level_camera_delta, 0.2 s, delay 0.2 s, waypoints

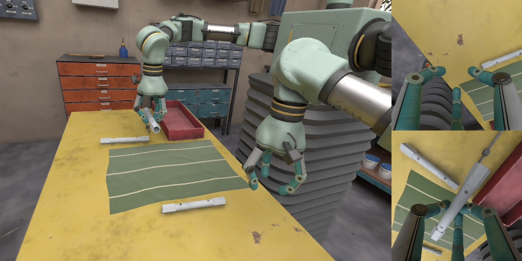R -122 279 660, 0 100 0, 92 0 39, 14, tips 0 -21 146, 7 9 142, -8 9 142. L 178 278 365, 0 100 0, -94 0 -35, 50, tips 0 33 147, 28 -17 147, -28 -16 147. Base. Camera 373, 4 42 91, 100 -8 0

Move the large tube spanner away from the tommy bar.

R570500400500497500486t500516493i498489496m502489496 L500500500500500500501t500500501i500500500m500500500 B500501500
